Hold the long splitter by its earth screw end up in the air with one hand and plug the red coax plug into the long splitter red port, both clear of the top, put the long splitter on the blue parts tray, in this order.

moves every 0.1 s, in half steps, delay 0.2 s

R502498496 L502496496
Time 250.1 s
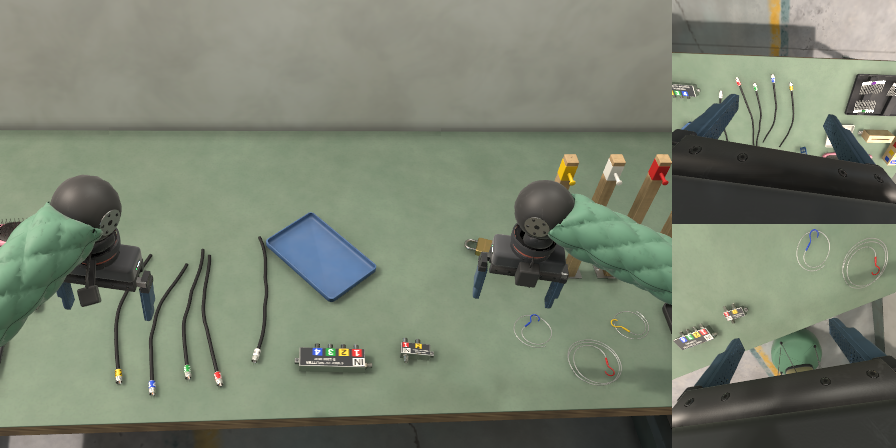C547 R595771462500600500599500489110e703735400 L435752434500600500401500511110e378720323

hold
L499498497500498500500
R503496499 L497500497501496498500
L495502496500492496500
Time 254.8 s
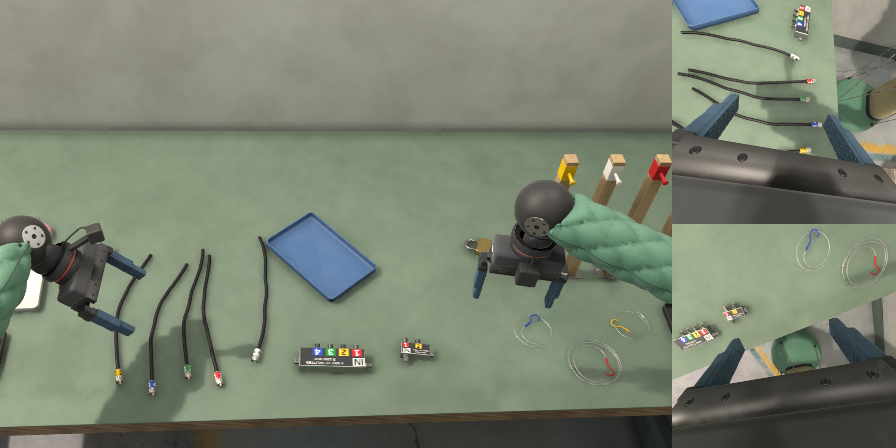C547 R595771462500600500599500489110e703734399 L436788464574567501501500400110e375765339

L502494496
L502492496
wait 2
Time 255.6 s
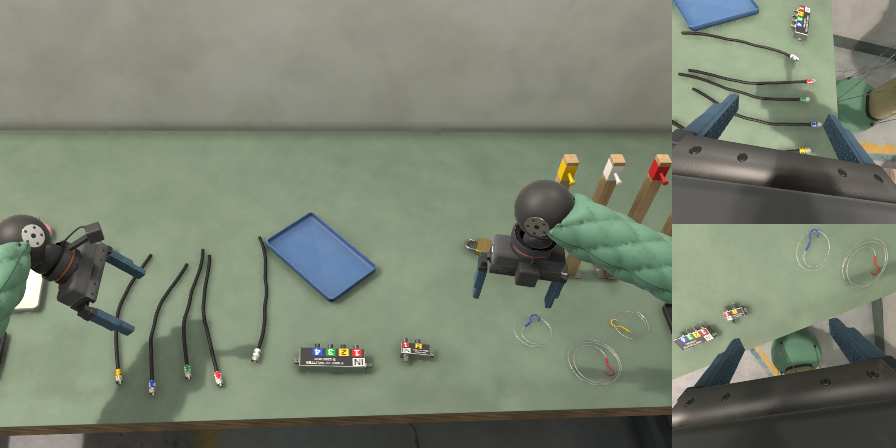C547 R591772462500600500599500490102e702735400 L436788464574567501501500400110e375764339

R401524487502490501492
R389526486502490501500e411510552 L502496496
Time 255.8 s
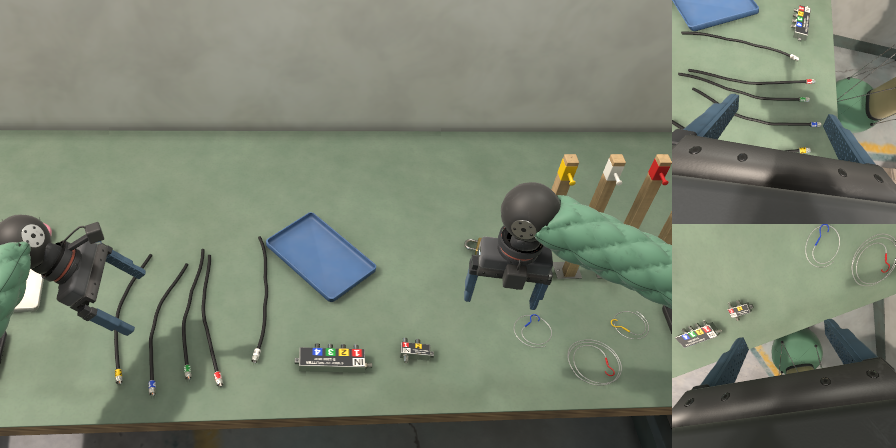C547 R585773461500600500600500491099e696735404 L436788464574567501501500400110e375764339

R385528484500490500492e406506549
R386526482500490500500e400510547
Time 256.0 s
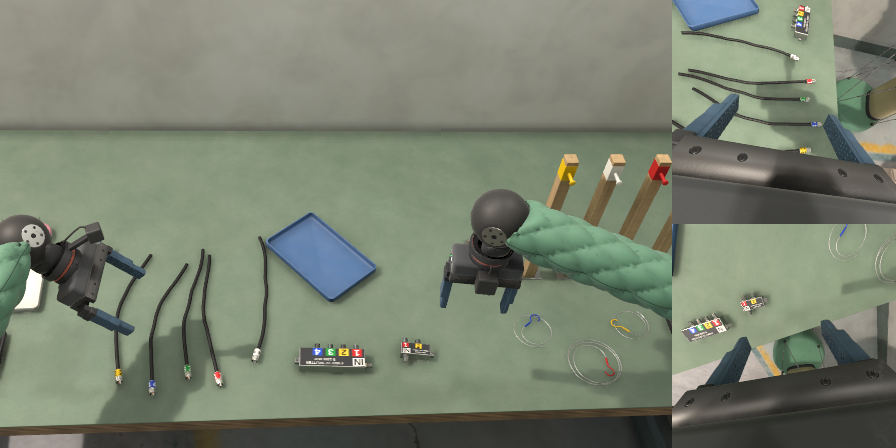C547 R569777460500600500600500496083e687736409 L436788464574567501501500400110e375764339

R385528484501490503491e399518544 L503496497
R387528485501490503500e394516540
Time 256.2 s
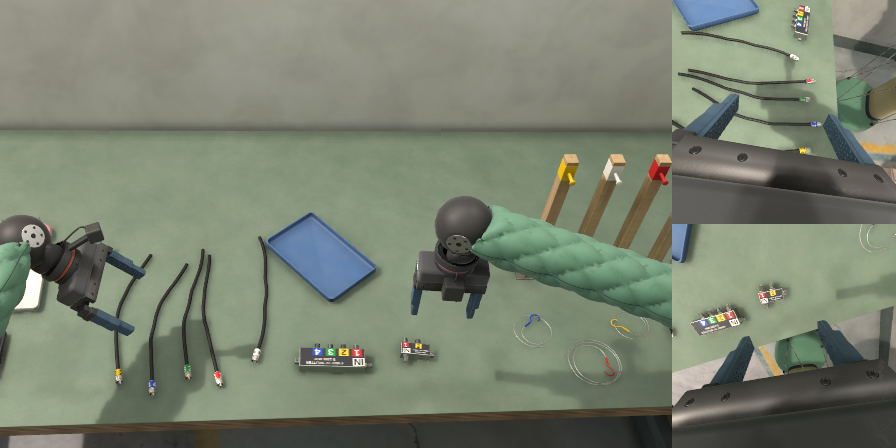C547 R556781458501600500600499500075e677736414 L436788464574567501501500400110e375764339

R385528484500488500492
R385528484500488500500
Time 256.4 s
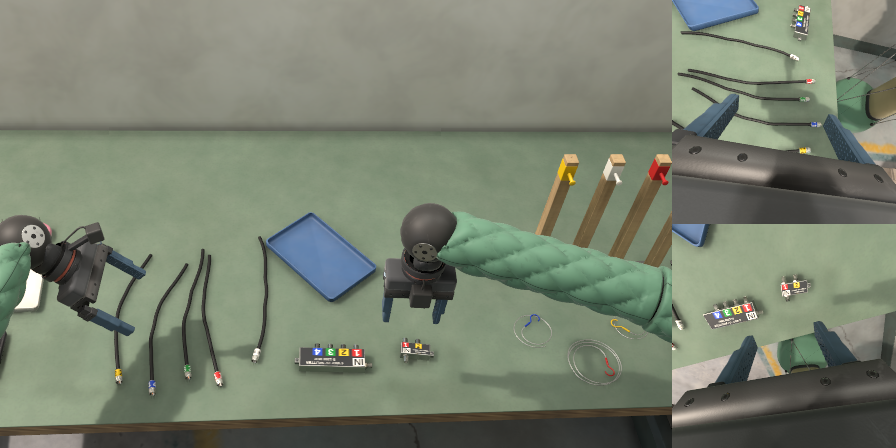C547 R547783457500600500600500503074e667737418 L436788464574567501501500400110e375764339

R383526484502490501492
R383528484501490503500e384522523
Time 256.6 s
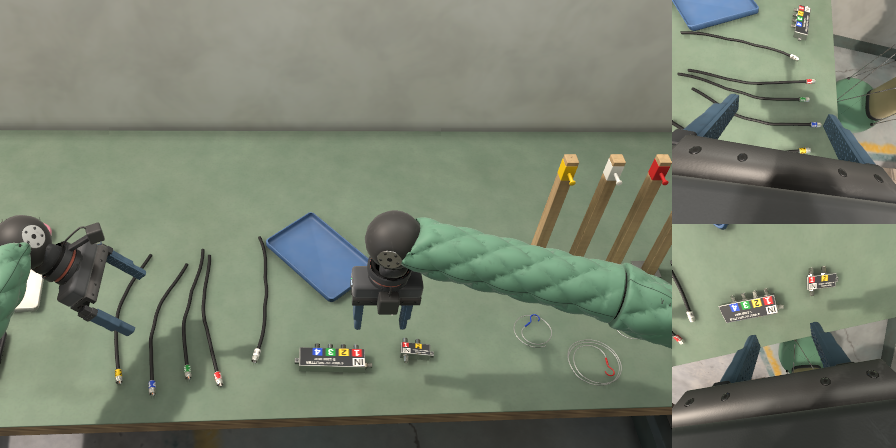C547 R534787456501600500600499508066e655739421 L436788464574567501501500400110e375765339

R385528484501490503492e385518517
R385526484502490501500e378520512
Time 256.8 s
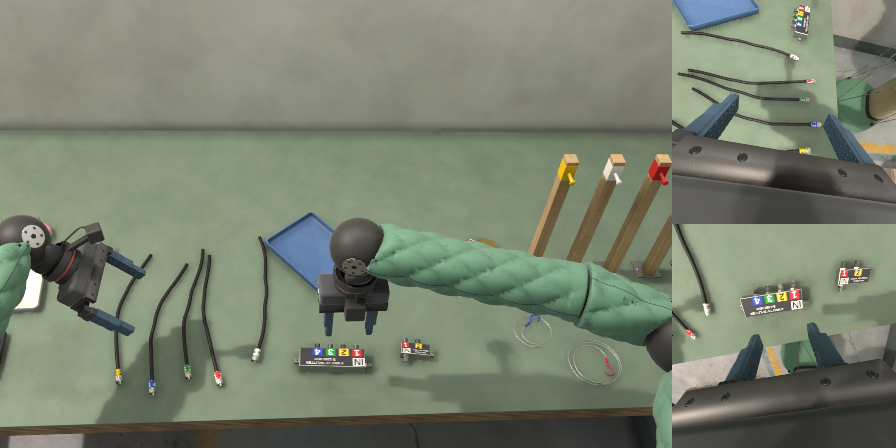C547 R517791454500600499599500512050e643740424 L436788464574567501501500400110e375764339

R383528485502488501491e376524506
R384528486502490501500e376524500
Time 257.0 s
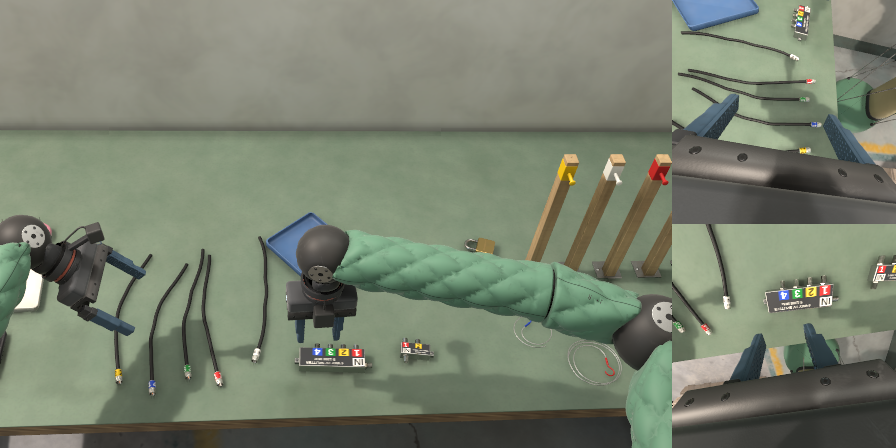C547 R507794452500600500599500515050e631742425 L436788464574567501501500400110e375764339

R387528485502490501493e374528495
R388526483501490503500e376528489
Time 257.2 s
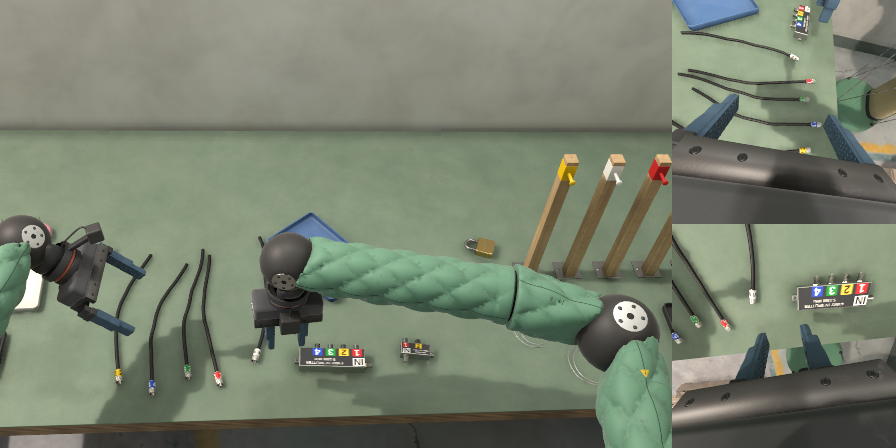C547 R491798451501600500598499520034e619743425 L436788464574567501501500400110e375764339

R398526485501490503500e383528485
R430532490502492501500e415528486
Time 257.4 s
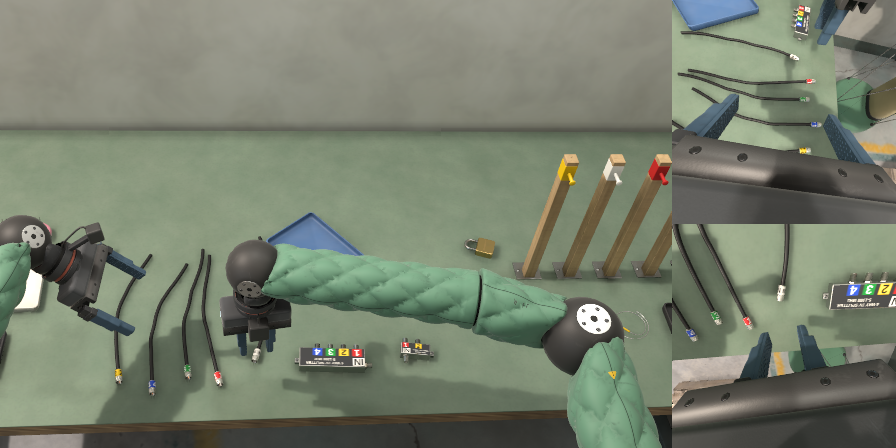C547 R481801449500600500597500523034e606746424 L436788464574567501501500400110e375764339

R461540495
R487536499
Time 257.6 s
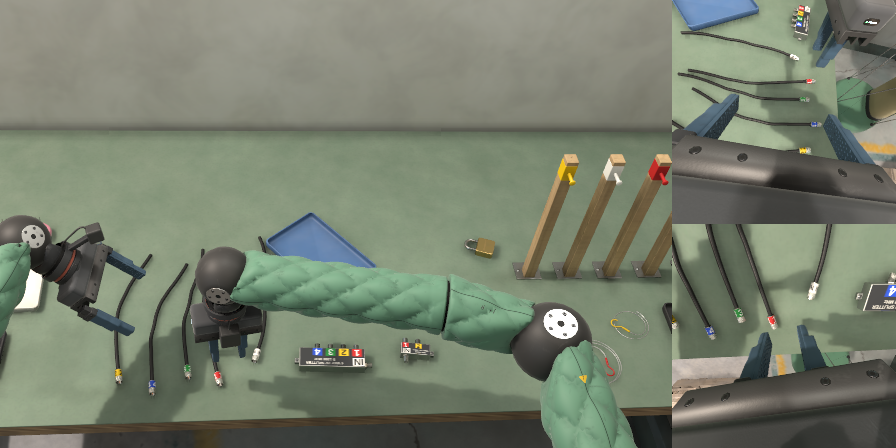C547 R472806448500600500596500527034e597748422 L436788464574567501501500400110e375765339

R501524498499500502497
R502510496
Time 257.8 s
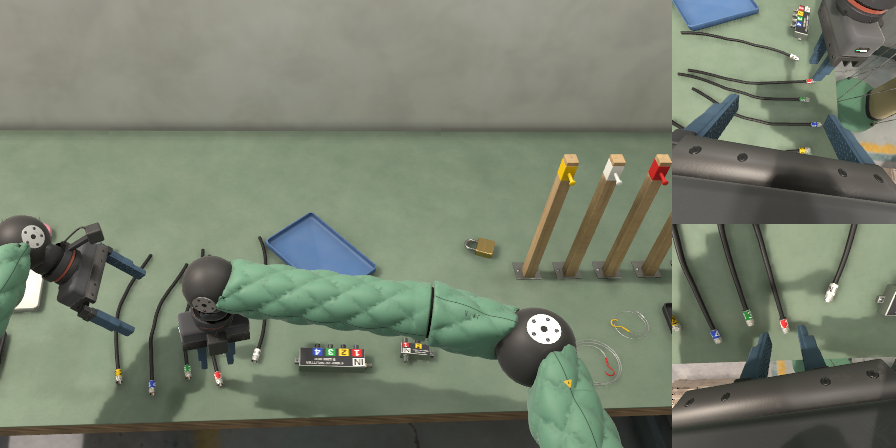C547 R471809448500600500596500527034e595750422 L436788464574567501501500400110e375765339

hold
hold
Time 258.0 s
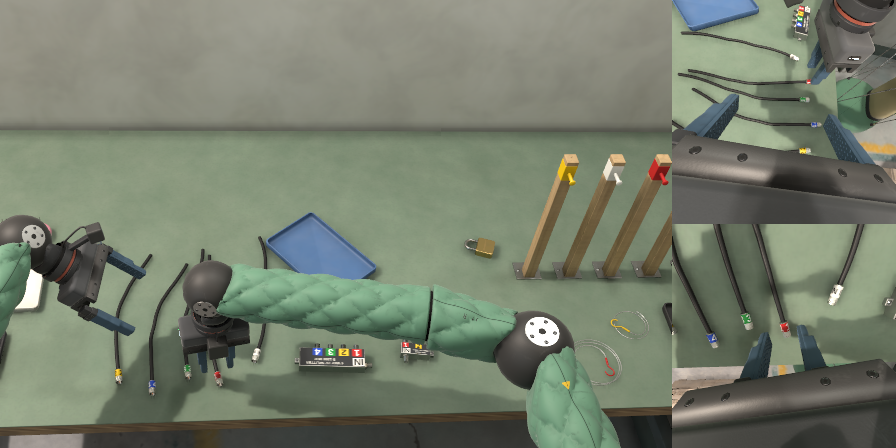C547 R471811448500600500596500527031e596752422 L436788464574567501501500400110e375765339

L501496498
R503498499
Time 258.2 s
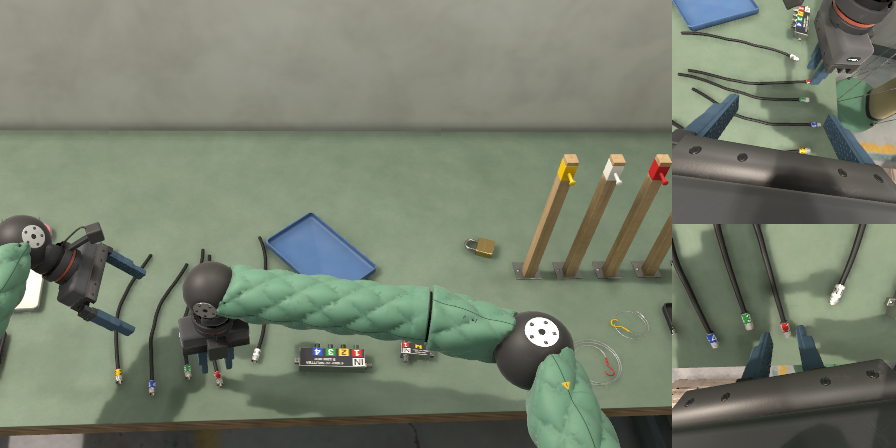C547 R471811448500600500596500527031e595752422 L436788464574567501501500400110e375765339

hold
hold
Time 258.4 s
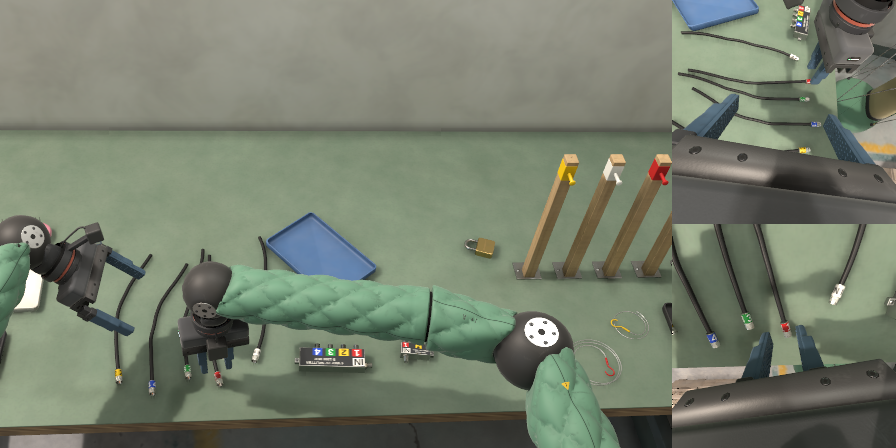C547 R471811448500600500596500527031e595752422 L436788464574567501501500400110e375765339

hold
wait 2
R502494494
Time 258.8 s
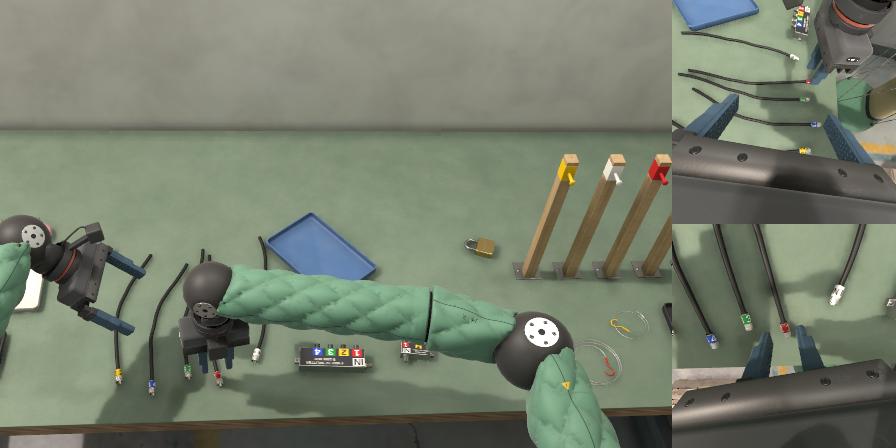C547 R471811448500600500596500527031e595752422 L436788464574567501501500400110e375765339

R504492495
R503494497
hold
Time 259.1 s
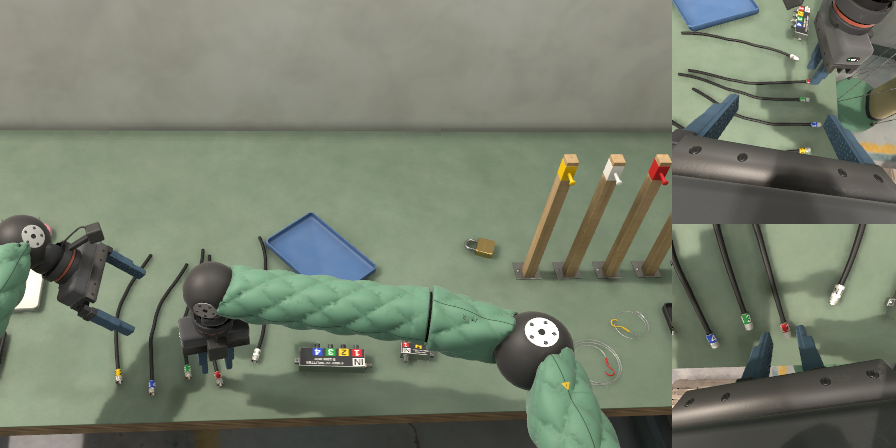C547 R471810448500600500596500527031e596751422 L436788464574567501501500400110e375765339

hold
R501512498503498499494
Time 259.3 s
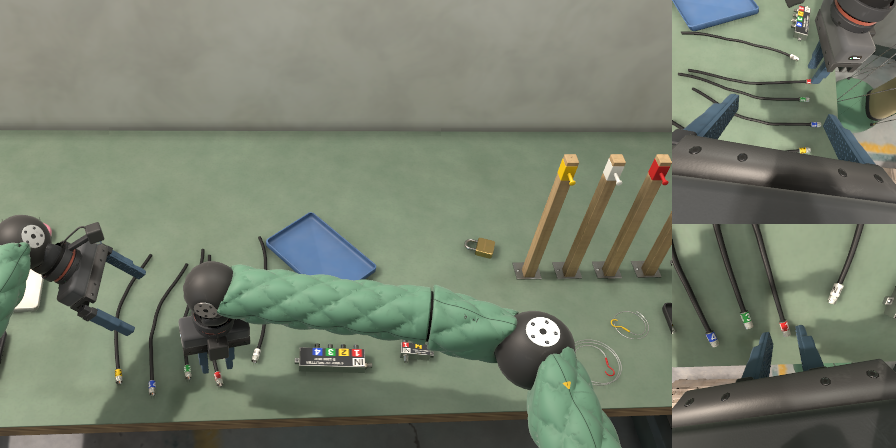C547 R471810448500600500596500527031e596751422 L436788464574567501501500400110e375765339

R503526499503494499492
R503530499
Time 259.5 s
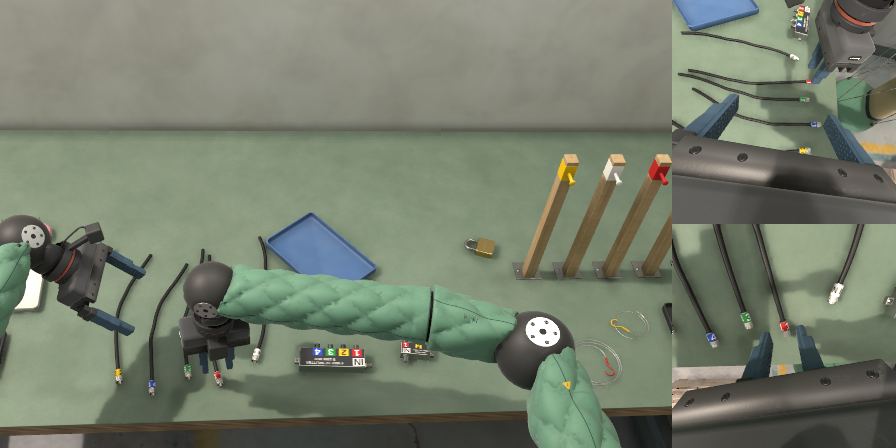C547 R471813448500600501596500528031e596752422 L436788464574567501501500400110e375765339

R503526499500498500500
R501522498500498500500
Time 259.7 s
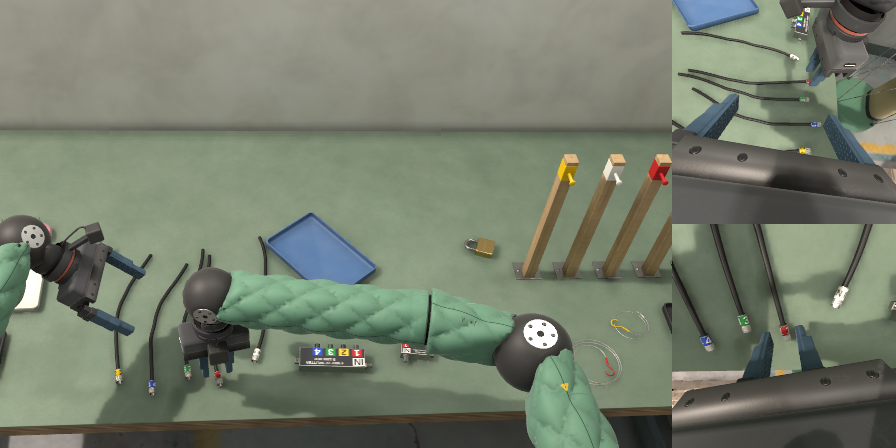C547 R471816448500600501596500529023e596754422 L436788464574567501501500400110e375765339

R501516498
R502508496
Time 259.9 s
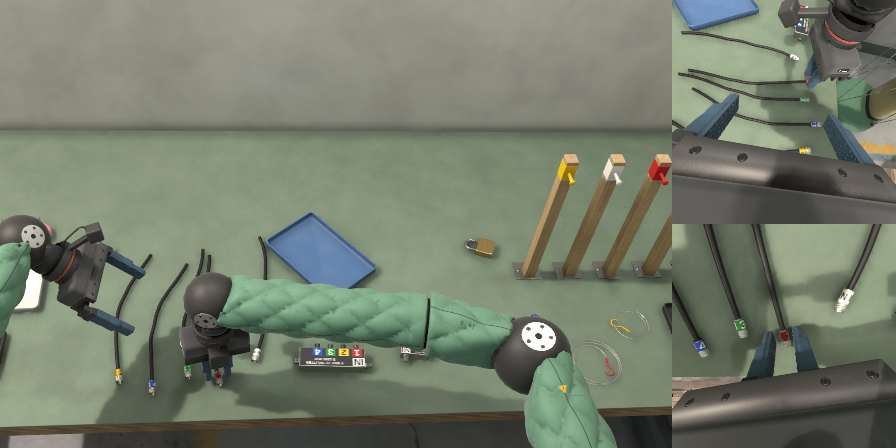C547 R471818448500600501595500530023e595756422 L436788464574567501501500400110e375765339

hold
hold
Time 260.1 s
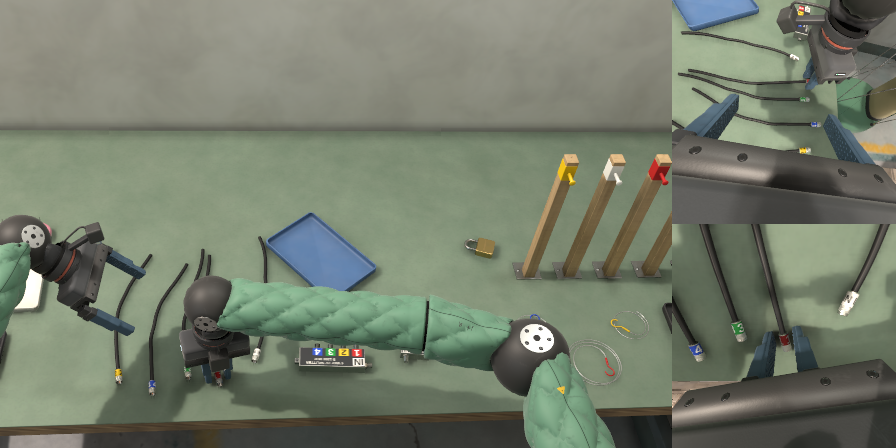C547 R471820448500600501595499530023e595757422 L436788464574567501501500400110e375765339

R503496499500500500477
hold
hold
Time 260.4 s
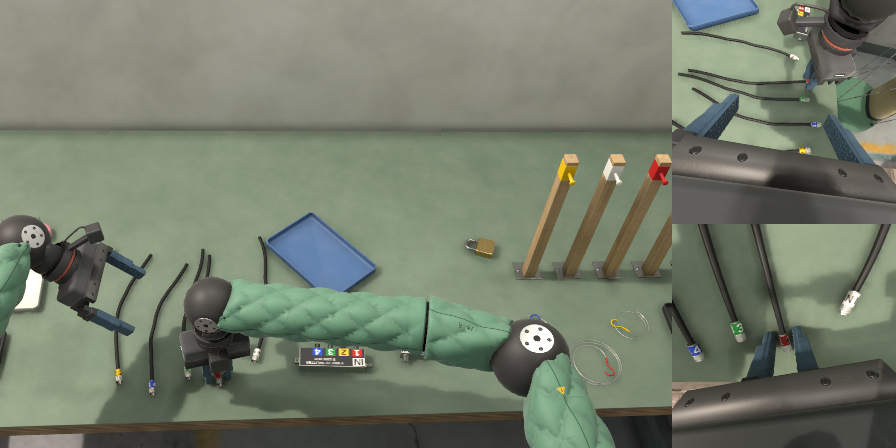C547 R471820448500600501595499530023e595757422 L436788464574567501501500400110e375765339

hold
hold
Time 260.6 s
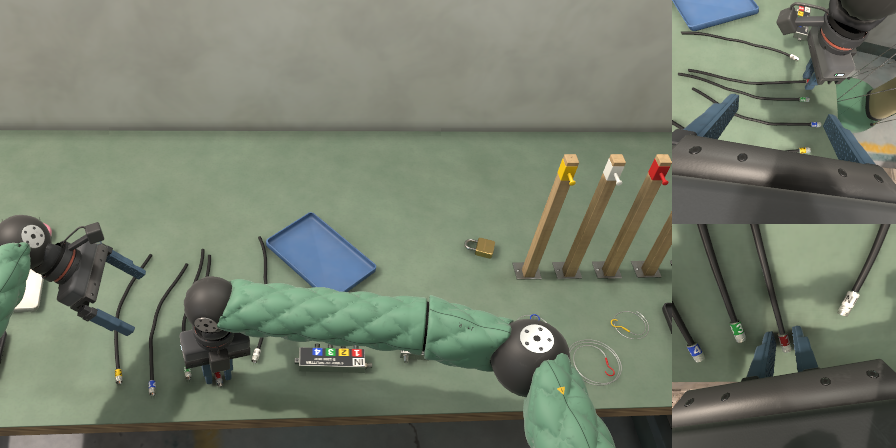C547 R471820448500600501595499530012e595757422 L436788464574567501501500400110e375765339

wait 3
R502474496e484488496
R502450496
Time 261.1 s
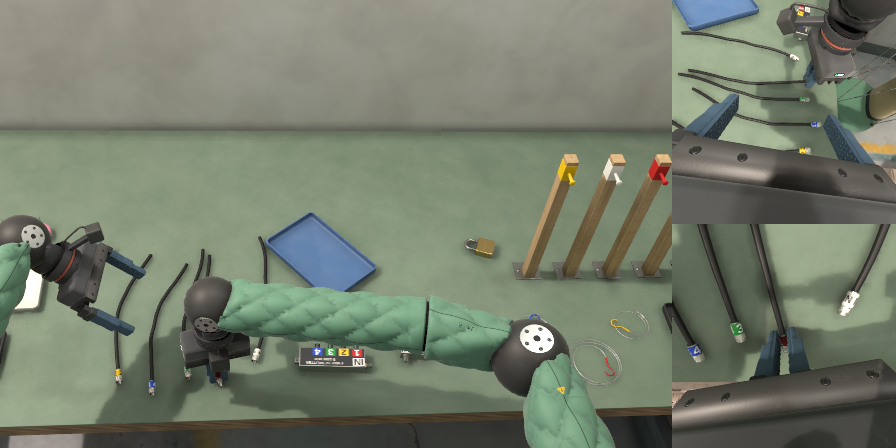C547 R471820448500600500595499530011e595757422 L436788464574567501501500400110e375765339

R501426498
R504410500 L506496496500500500497
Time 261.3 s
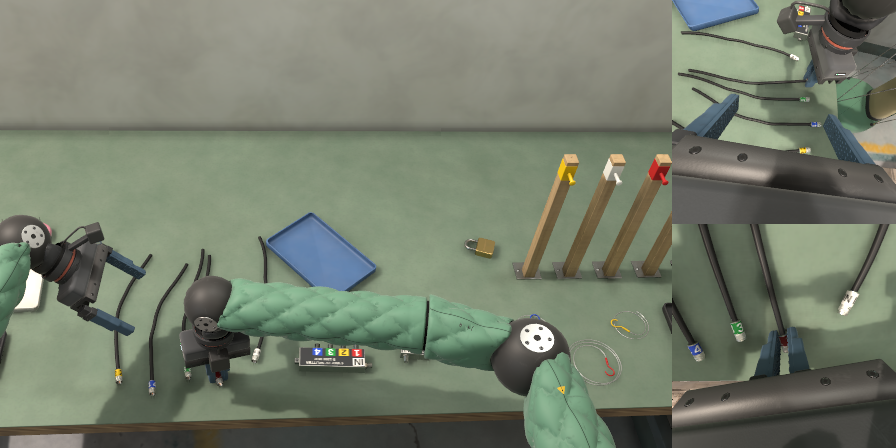C547 R471815448500600501595499530011e595753422 L436788464574567501501500400110e375765339

R515408511499502502500e497466497 L526500496
R530420526498504504500e513468499 L550504495500500500490
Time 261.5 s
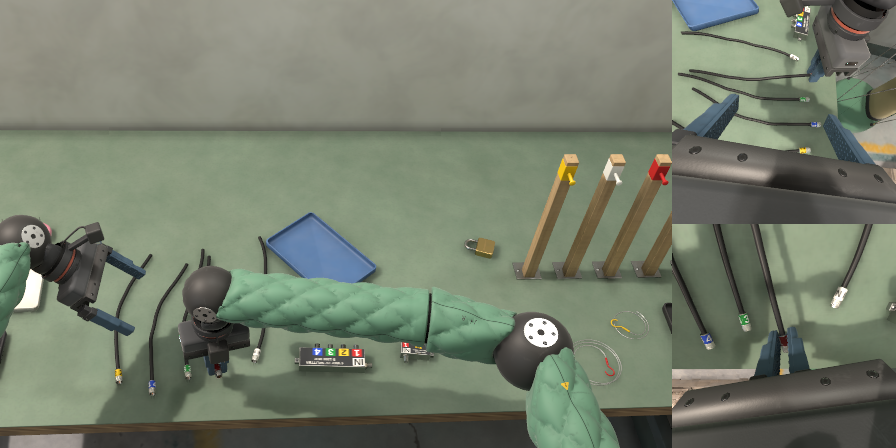C547 R471805448500600501595500530011e596749422 L436788464574567501501500400110e375765339

R555446549499508508500 L580510495
R577470569500512511500 L605516492500500500492
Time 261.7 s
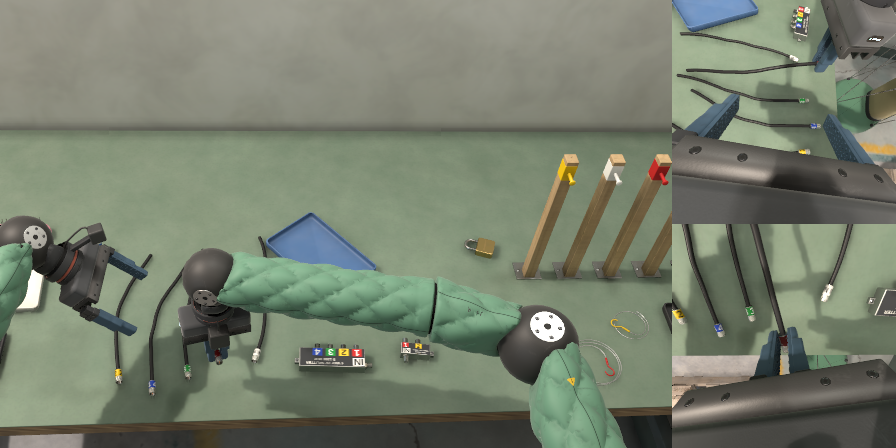C547 R473798450499600500596500529011e599744422 L440788464574567501501500400100e375765340

R588484580497512512500 L619516491
R588486580498512510500 L619516489502500501493
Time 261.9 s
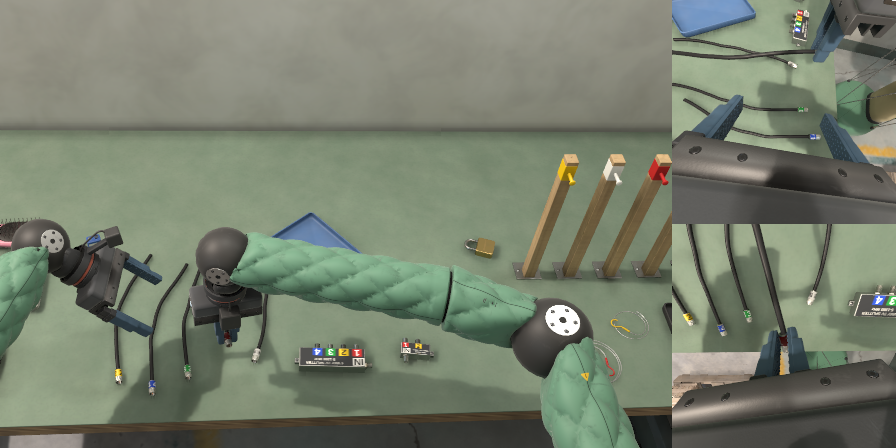C547 R482793459495600500597505524011e607744424 L453791463574567501501500400092e376766342

R586488579500512511500e556514506 L620516488e515516541
R586486579500512511500e557514504 L621518486500500500492e517518548
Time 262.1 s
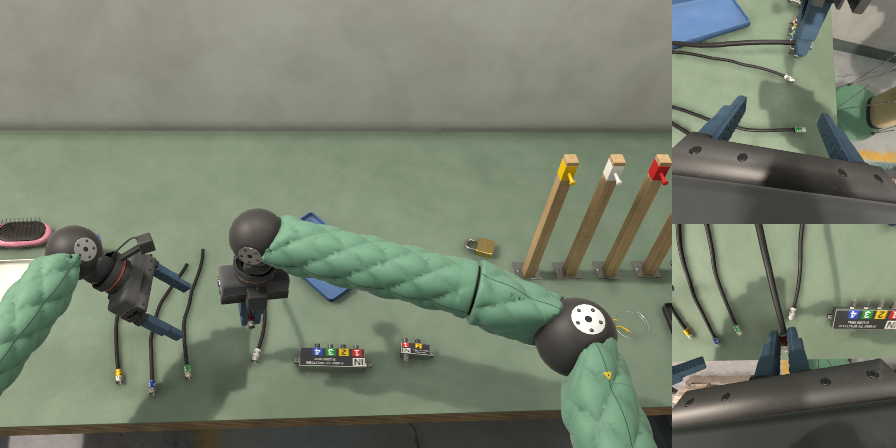C547 R491792468491600499598509520011e616746425 L466793462574567501501500400085e377768345

R587484578500512511500e550518504 L619514489e521530554
R586486579500514511500e545520502 L619518489501498498493
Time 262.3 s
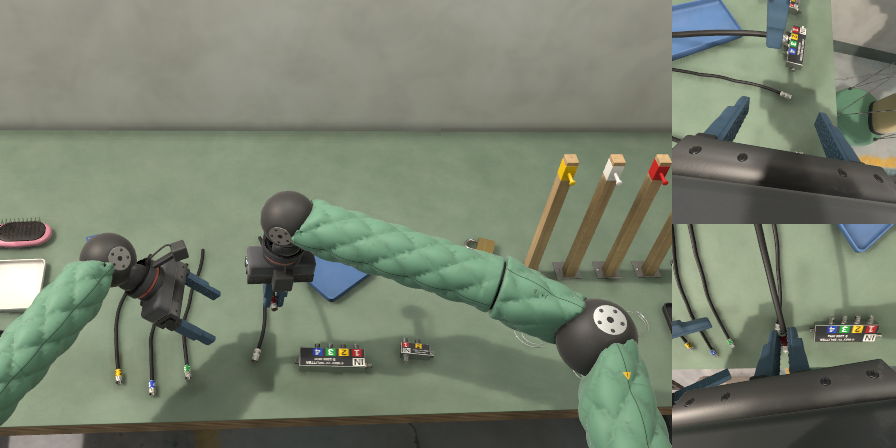C547 R499791475488599499598512517011e624746425 L476795461574567501501500400077e379769350

R586488579499514513500e540520502 L621518490
R578488572498512510500e528520501 L610518492
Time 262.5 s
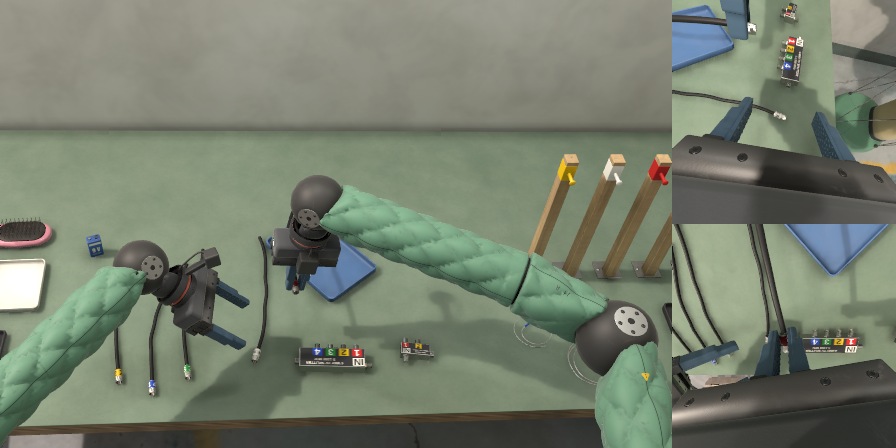C547 R510790486482598500598518510011e631748425 L492798460574567501502500400070e381773355

R568486561499508508500e517518501 L579526492
R552490546501508507500e513514499 L544534493
